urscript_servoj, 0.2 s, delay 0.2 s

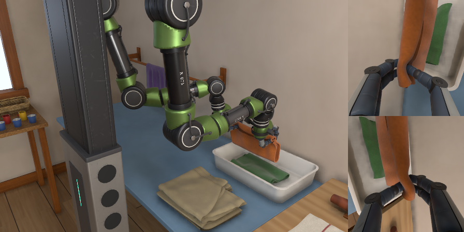R joints 6 -2 104 7 -96 -10, 560 -230 231, 72 13 -68, 69 0 73, 3, tips 0 -8 142, 12 12 146, -12 13 146. L joints -32 8 92 2 -91 27, 561 -43 231, 72 -14 -68, -68 0 -73, 4, tips 0 7 141, 12 -13 146, -12 -13 146. Torso joints 835. Base. Camera -430 -917 811, 54 75 -38, 80 -60 -3
servoj([0.1057, -0.0331, 1.8126, 0.1152, -1.6757, -0.1778]) # right
rq_move(249) # right
set_thumb([0.000, -0.008, 0.142]) # right
set_index([0.012, 0.012, 0.146]) # right
set_middle([-0.012, 0.013, 0.146]) # right
servoj([-0.5642, 0.1402, 1.6071, 0.0313, -1.5891, 0.4725]) # left
rq_move(248) # left
set_thumb([0.000, 0.007, 0.141]) # left
set_index([0.012, -0.013, 0.146]) # left
set_middle([-0.012, -0.013, 0.146]) # left
set_torso([0.835])
set_base([0.000, 0.000, 0.0000])

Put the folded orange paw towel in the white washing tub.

servoj([0.0830, 0.2135, 1.5277, 0.1095, -1.6564, -0.1665]) # right
rq_move(255) # right
set_thumb([0.000, 0.012, 0.130]) # right
set_index([0.012, -0.009, 0.136]) # right
set_middle([-0.012, -0.008, 0.136]) # right
servoj([-0.4679, 0.3639, 1.3109, 0.0542, -1.5380, 0.3761]) # left
rq_move(255) # left
set_thumb([0.000, -0.011, 0.131]) # left
set_index([0.012, 0.007, 0.136]) # left
set_middle([-0.012, 0.006, 0.137]) # left
